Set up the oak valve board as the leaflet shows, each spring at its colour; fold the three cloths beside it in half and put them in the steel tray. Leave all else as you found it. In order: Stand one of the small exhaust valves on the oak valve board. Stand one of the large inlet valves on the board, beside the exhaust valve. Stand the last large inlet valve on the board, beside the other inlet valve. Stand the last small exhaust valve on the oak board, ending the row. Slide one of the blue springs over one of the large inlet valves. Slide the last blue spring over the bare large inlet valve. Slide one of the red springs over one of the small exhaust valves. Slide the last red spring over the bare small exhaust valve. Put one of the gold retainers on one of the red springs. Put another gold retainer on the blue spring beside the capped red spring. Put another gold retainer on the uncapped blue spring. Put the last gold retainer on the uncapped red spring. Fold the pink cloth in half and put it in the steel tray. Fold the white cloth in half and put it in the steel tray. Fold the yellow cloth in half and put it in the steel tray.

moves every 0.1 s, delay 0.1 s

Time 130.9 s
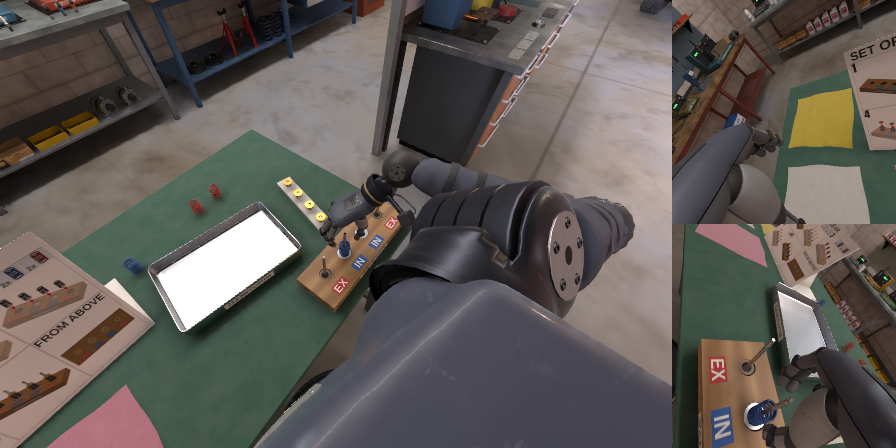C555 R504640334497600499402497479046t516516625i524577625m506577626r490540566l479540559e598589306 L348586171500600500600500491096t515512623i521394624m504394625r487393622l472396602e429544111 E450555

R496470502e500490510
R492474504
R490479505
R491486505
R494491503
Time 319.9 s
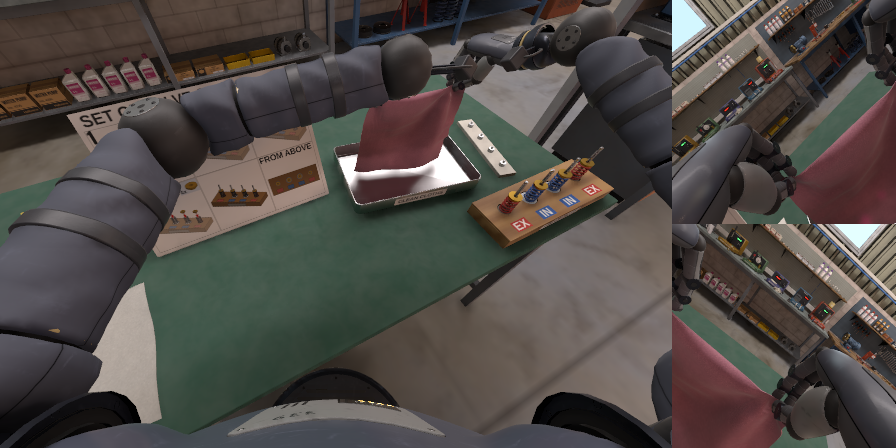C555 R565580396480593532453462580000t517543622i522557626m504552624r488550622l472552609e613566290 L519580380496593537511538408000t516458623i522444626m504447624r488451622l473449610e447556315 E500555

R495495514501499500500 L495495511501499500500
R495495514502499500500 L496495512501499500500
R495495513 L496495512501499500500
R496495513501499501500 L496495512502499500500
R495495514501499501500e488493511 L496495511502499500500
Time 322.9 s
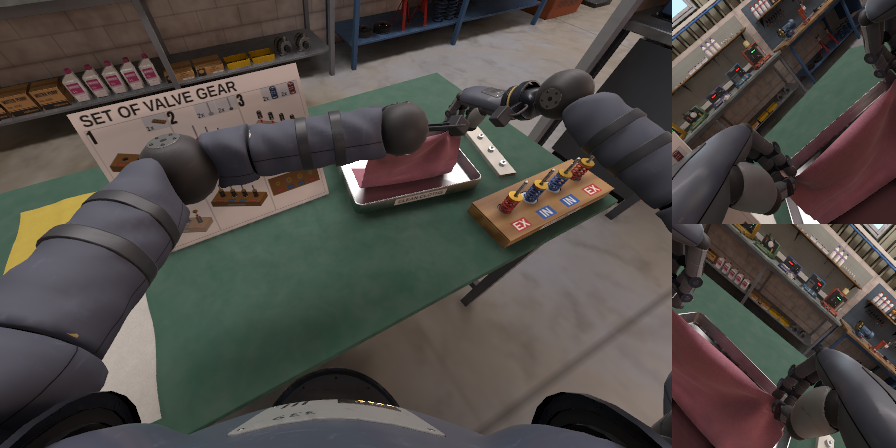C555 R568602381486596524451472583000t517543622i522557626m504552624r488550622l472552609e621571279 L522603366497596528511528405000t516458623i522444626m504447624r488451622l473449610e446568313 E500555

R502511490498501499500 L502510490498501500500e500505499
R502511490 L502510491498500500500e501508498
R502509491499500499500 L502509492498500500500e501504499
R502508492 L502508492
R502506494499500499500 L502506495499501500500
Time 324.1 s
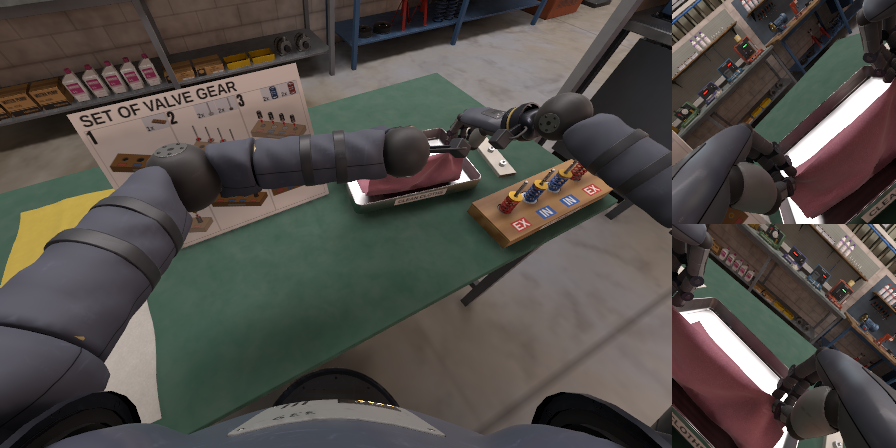C555 R569609375488597521452476584000t517543622i522557626m504552624r488550622l472552609e624572274 L523609360497597524509524403000t516458623i522444626m504447624r488451622l473449610e446571313 E500555

R500507500498501499500 L500507501498501499500
R501509500497501499500 L499508502498501499500
R500509502497501499500 L498509504497501500500
R499509505498501499500 L498509506497501500500
R498508508498501498500 L498508509498500500500
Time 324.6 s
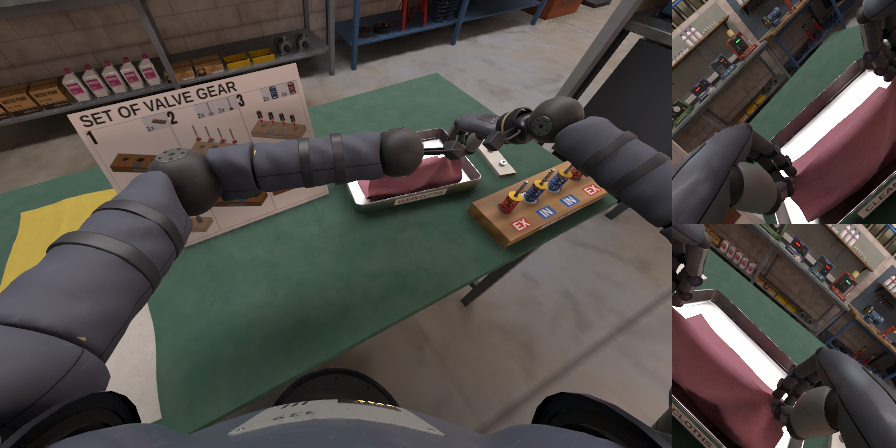C555 R570614376490598517453480586000t517543622i522557626m504552624r488550622l472552609e622573276 L523614362498598519508519402000t516458623i522444626m504447624r488451622l473449610e446573312 E500555

R497507509498501498500 L498507510498500499500
R497506509498501499500 L497507510498500499500
R497507509498500499500e492499511 L496507510498501500500
R497507510498500499500 L497507510498501500500
R498507510498501499500 L497507510498500500500
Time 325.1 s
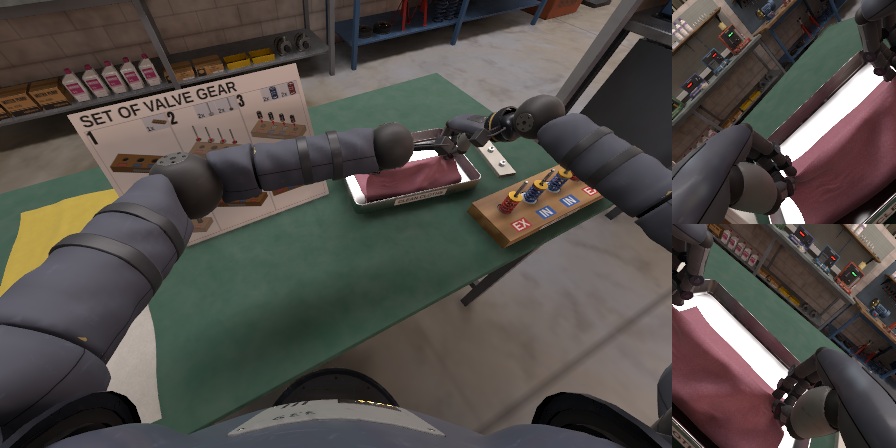C555 R568619381493599512454486588000t517543622i522557626m504552624r488550622l472552609e618574282 L522619368499599515507515401000t516458623i522444626m504447624r488451622l473449610e446575312 E500555

R497507509498501499500 L498507510497500500500
R498507509498500498500 L497507510
R497507509 L497507510498501499500
R497507509498500499500 L497507510498501499500
R497507510498501499500 L497507510497500500500
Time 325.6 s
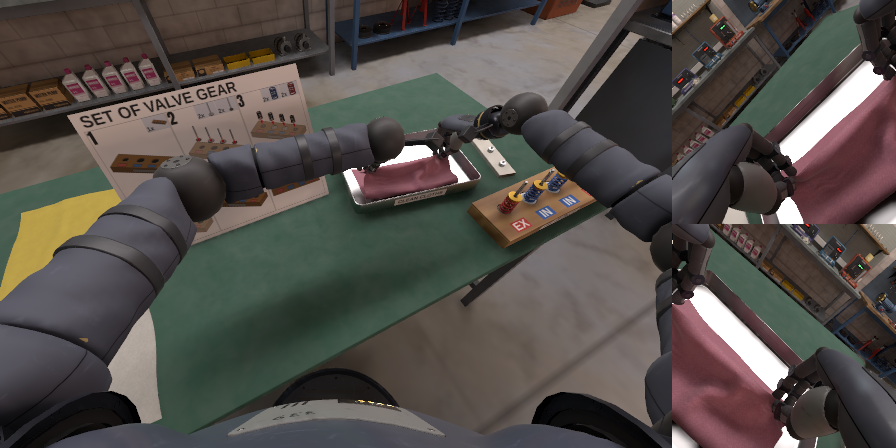C555 R567623386495599509454490588000t517543622i522557626m504552624r488550622l472552609e612576288 L520623373500599510507510401000t516458623i522445626m504447624r488451622l473449610e447576312 E500555

R498507510498501498500 L497507510497500500500
R498508509497501498500 L497507510497501500500
R497507509497501498500 L497508509497501500500
R497507509497501498500 L497508509497500499500
R498507508497500498500 L497507510497500499500
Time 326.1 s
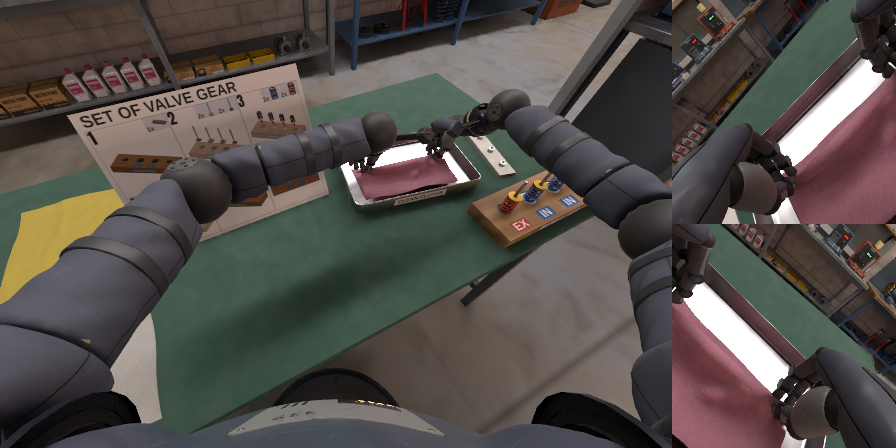C555 R565627391499600503455497589000t517543622i522557626m504552624r488550622l472552609e605576294 L519627379500600504506503400000t516458623i522445626m504447624r488451622l473449610e449577311 E500555

R498507507498500499500 L497506509497501500500e505494502
R498505507499501499500 L498506507498501500500e504491503
R499503505499501499500 L499503505499500500500e503494501
R499502503499500499500 L499502503499500500500e503496501
hold
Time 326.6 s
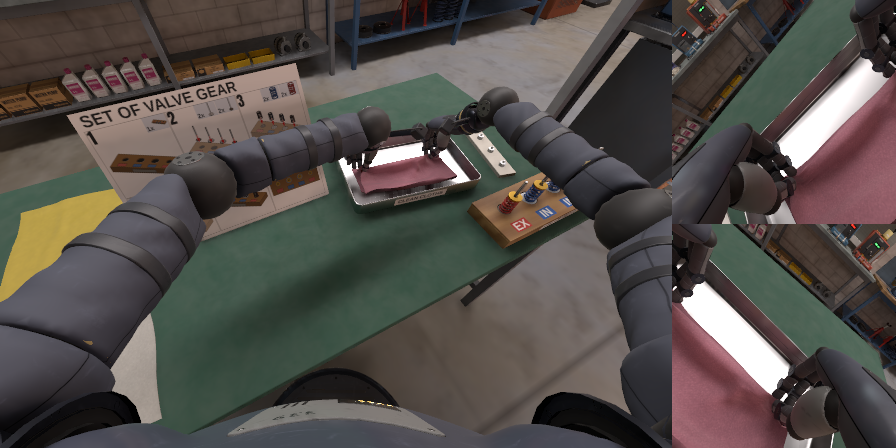C555 R565629394500600500456500590000t517543622i522557626m504552624r488550622l472552609e600576297 L518629382500600500505500400000t516458623i522445626m504447624r488451622l473449610e452574312 E500555

hold
hold
R500500500 L499500500
hold
L499500500
L499500500
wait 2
R500500499 L499500499
R500501498 L500501498
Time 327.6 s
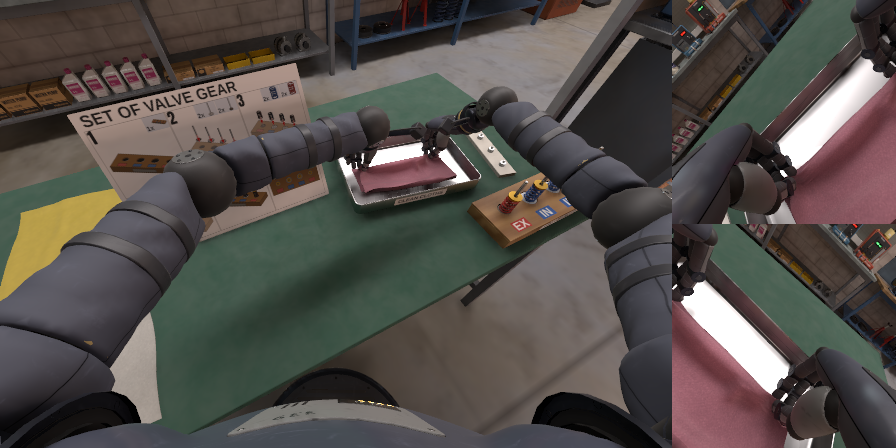C555 R565629394500600500456500590000t517543622i522557626m504552624r488550622l472552609e600576297 L518629382500600500505500400000t516458623i522444626m504447624r488451622l473449610e451573312 E500555

R501502497 L500502498500501500500
R502502496 L501502498
R502502496500501500500 L501502497
R501502496 L501503497500501500500
R500502497 L500502498
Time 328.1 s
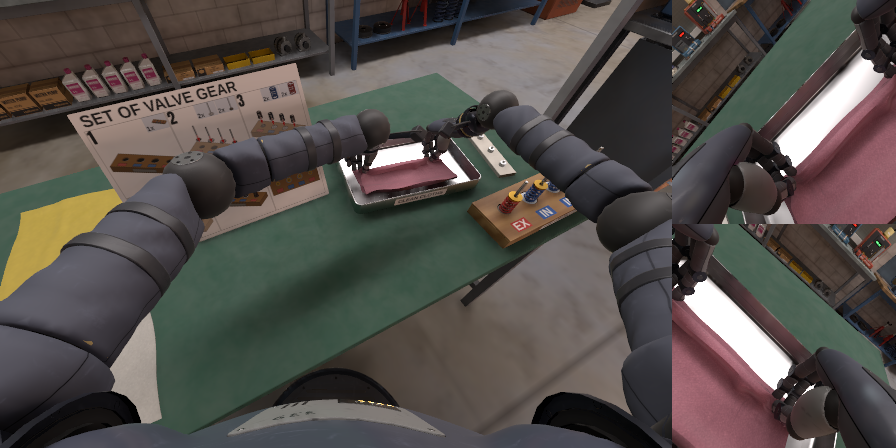C555 R565631392500600500456500590000t517543622i522557626m504552624r488550622l472552609e602577296 L518631381500600500504500400000t516458623i522445626m504447624r488451622l473449610e450574312 E500555

R500501498 L500502498
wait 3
R500500500
L500500500t501488495i498511496
Rt500503499i499495498m500504501r499505500l499505501 Lt500495498i498505498m500497501r499495501l498495500
Rt499489501i499506499m500512501r499515501l499514501 Lt500509501i499493500m500488502r499485501l498486501
Rt498480502i499514500m500515501r500518500l500517500 Lt500519501i500485499m500485501r500481500l499478500
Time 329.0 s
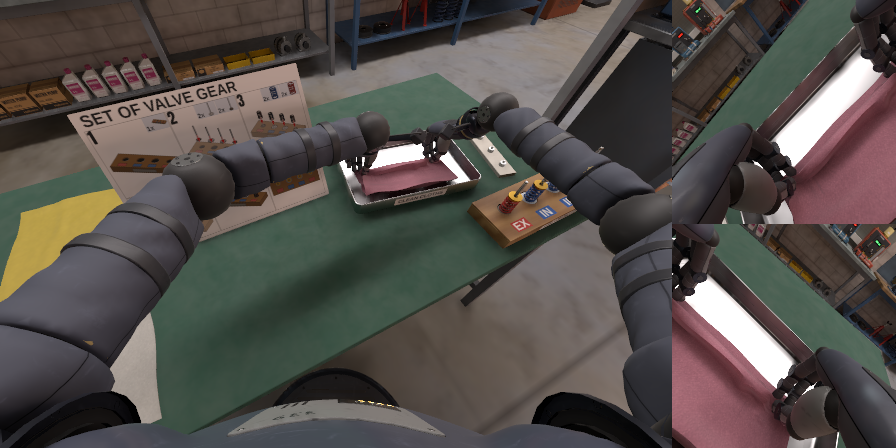C555 R565631392500600500456500590000t516543622i521557625m504554624r487553622l472555610e602577295 L518631380500600500503500400000t515458623i521444626m504446624r487448622l472447609e450574312 E500555

R500500500t499479502i500515500m500515501r501513499l500512499 Lt500521502i500484500m500485501l501483500
Rt499487502r501509499l500510499 Lt500514501i500489500r501490499
Rt500495500i500503500l501506500 Lt500505500i500496500l501497499
Rt500499500l501504500 Lr500497500
hold
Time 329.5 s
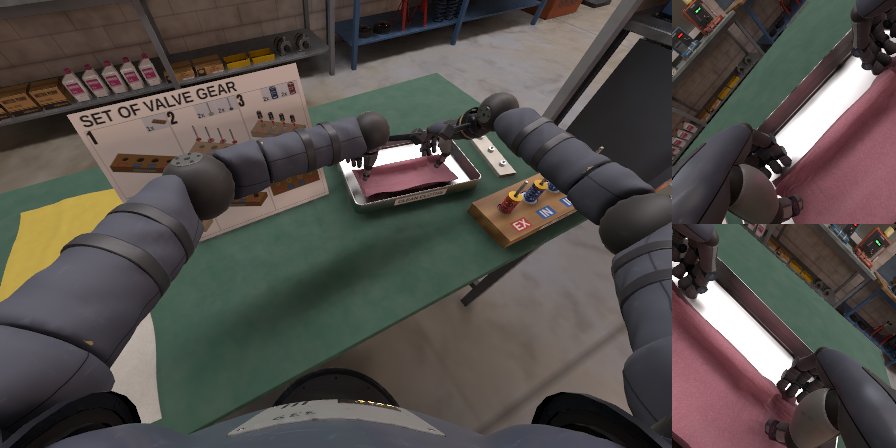C555 R565631392500600500456500590034t515522624i521571625m504571625r488571621l472573609e602577295 L518631380500600500503500400034t515478624i521428625m504429626r488429621l472427609e450575312 E500555

Ll500499500
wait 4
L501499499
hold
hold
hold
R500497500t500492500i500508500m500508500r500508500l500508500 L500497501t500508500i500492500m500492499r500492500l500492500
R500493500 L500493501
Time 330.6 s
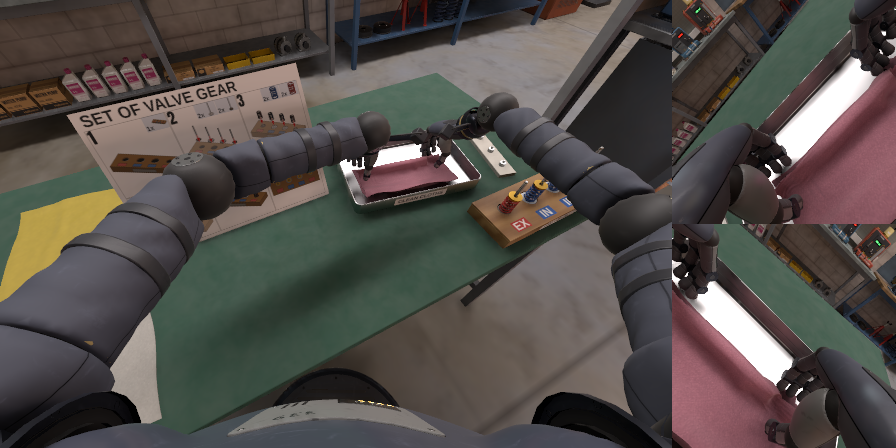C555 R565631392500600500456500590035t515522624i521571625m504571625r488572621l473574609e602577295 L518631380500600500503500400034t515478624i521428625m504428626r488428622l472426609e451574312 E500555

R500488501 L500488501500501501500i500494500
R500484501500501501500 L499485501
R500482499r500501500 L500482499
R501482497 L500482496501499500500
R501481495501499500500 L502481494
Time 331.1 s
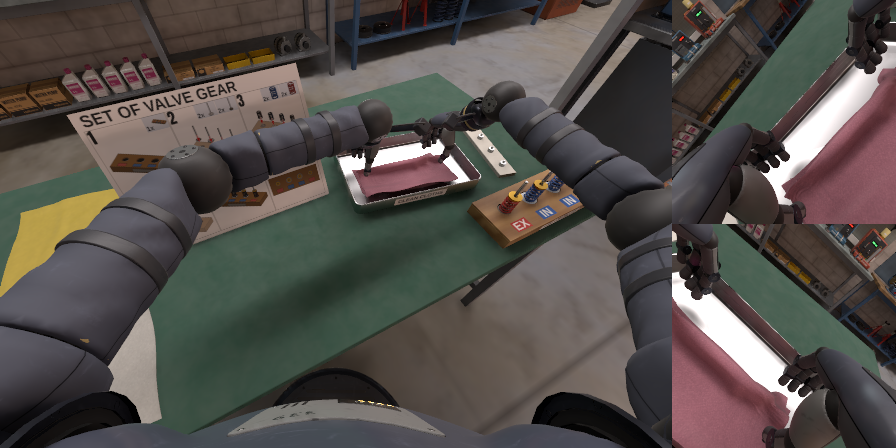C555 R565623391499600500457500590050t515514624i521579625m504579625r488579621l472582609e604574295 L519623380500600500503500400050t515486624i521421625m504421625r488420622l472418609e449571313 E500555

R501481494502498501500e510491495 L502481494501499500500
R502482494502499501500 L502482493502499500500
R502482494502499501500 L502482492502499500500
R502481495 L501481492502499500500e497488503
R502482495501499501500 L502482493502499500500
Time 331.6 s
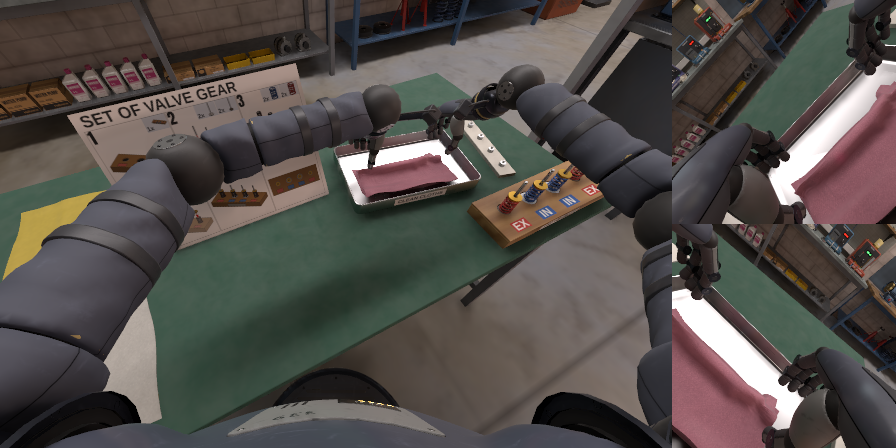C555 R566613389498600504455496589050t515514624i521579625m504579625r488580621l472582609e609570292 L520613376500600504505504400050t515486624i521421625m504421625r488420622l472418609e447566314 E500555

R501484495501499501500 L502484494
R501487495501499501500 L501487494501499501500
R500490496 L501491496
R501493498 L501494498501500500500
R500497499501500500500 L500496499
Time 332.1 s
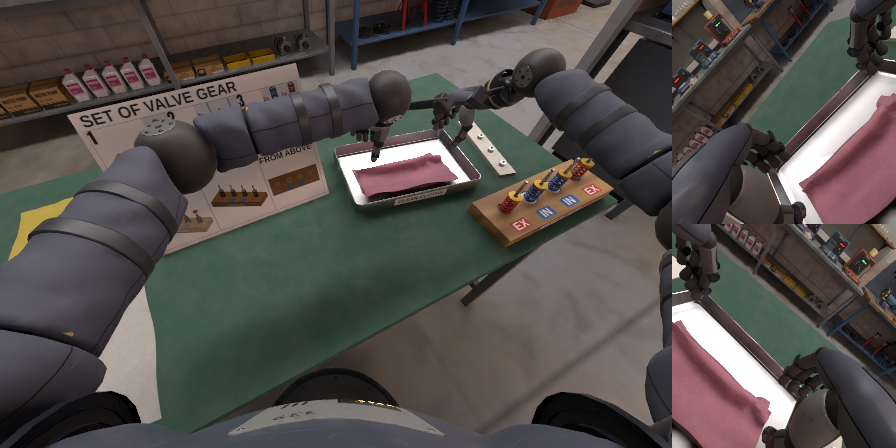C555 R567606386497600505454494589050t515514624i521579625m504579625r488580621l472582609e612568291 L520606374499600507506507400050t515486624i521421625m504421625r488420622l472418609e447563314 E500555

R500499500
hold
hold
R497498493t500501500r500498500l500498500 L497498494t500498500i500502500m500502500r500502500l500502500
R494496485500501501500t500506500i500497500m500498500 L494496487501501500500t500494500m500501500
